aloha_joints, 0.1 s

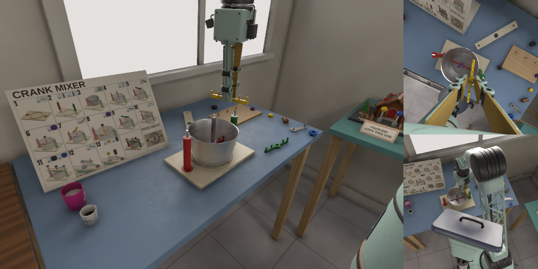R joints -23 25 123 -2 33 -13, 581 231 239, 0 -2 -100, 61 -80 1, 23. Torso joints 150. Base. Camera -10 607 488, 78 -37 -51, -41 -91 3
[-0.406, 0.429, 2.150, -0.030, 0.568, -0.220, 0.13, 0.150, 0.000, 0.000, 0.000]

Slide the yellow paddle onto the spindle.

[-0.452, 0.444, 2.142, 0.006, 0.557, 0.006, 0.07, 0.150, 0.000, 0.000, 0.000]
